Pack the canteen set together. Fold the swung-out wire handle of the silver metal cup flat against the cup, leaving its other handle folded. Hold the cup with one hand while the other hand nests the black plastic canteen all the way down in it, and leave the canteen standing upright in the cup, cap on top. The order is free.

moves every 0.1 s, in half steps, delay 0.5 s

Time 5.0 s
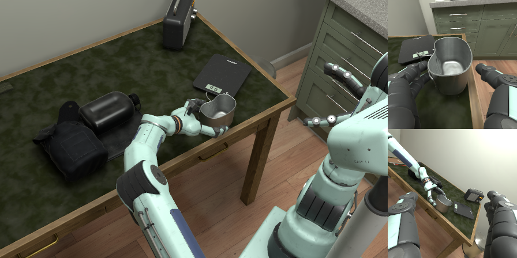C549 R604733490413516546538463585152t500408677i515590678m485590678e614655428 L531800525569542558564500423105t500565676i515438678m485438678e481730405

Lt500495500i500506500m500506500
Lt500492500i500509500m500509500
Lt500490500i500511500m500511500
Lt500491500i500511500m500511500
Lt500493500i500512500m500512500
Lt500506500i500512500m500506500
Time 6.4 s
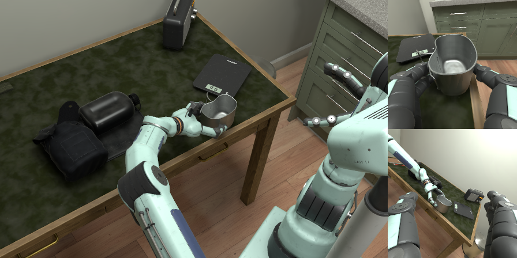C549 R604733490413516546538463585152t500408677i515590678m485590678e614655428 L532801526569542559565500424076t500554677i515457678m485455678e481731406

R475500512500496498500 L498494500500496500500
R454500523500492496500 L498488500500494500500
R436502533500490494500 L498484502500490500500e500476494
R419502540499488492500 L496486502500486500500
R407502545499486490500 L494488502500482500500
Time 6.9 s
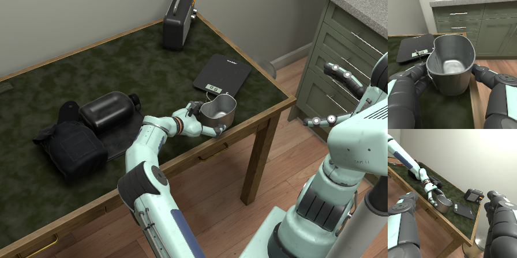C549 R604733490413516546538463585152t500408677i515590678m485590678e614655428 L532801526569542559565500424074t500552676i515456678m485454678e481731406

R401502547497484490500 L492490503500480500500
R401502549497486490500e487500509 L494494504500480500500
R403502549499486490500e491502515 L496498504500480500500
R401504549499486490500e499504520 L494500502500480500500
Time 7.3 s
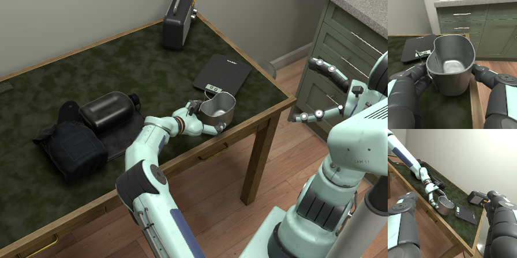C549 R593733496410519540531462587152t500408677i515590678m485590678e612654427 L531799526565542563569500428074t500552676i515456678m485454678e481728405

R401502547499486490500e506506528 L494500502500480500500
R401502549499486490500e511508535 L494500502500478500500
R401502549499486490500 L494500502500478500500
R401502549499486490500 L494500504500480500500
